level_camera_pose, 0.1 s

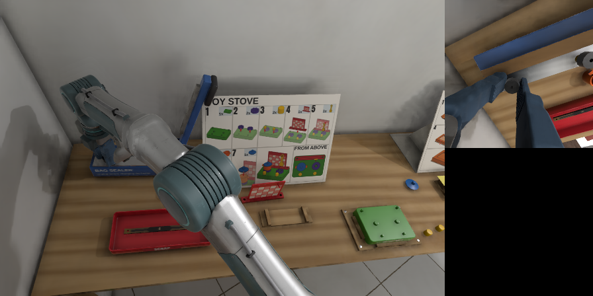R -275 670 469, 0 100 0, 84 0 -54, 24. Base. Camera 752, 7 78 63, 100 -9 0
R431667367500600500584500446024 B500500500

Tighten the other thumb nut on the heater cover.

R430667366499600499548500412015
